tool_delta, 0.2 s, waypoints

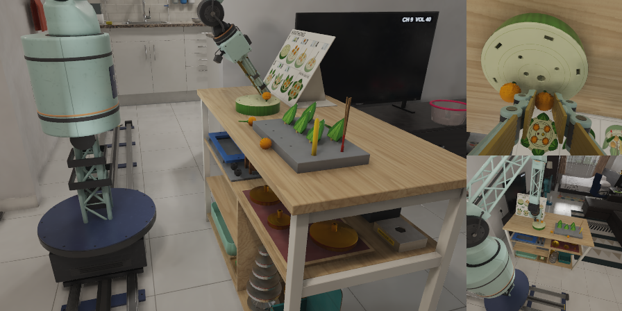R 111 304 1341, 56 81 17, -28 -1 96, 30. Camera 1119, 0 40 92, 100 0 0

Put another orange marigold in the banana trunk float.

R501500501500501500515
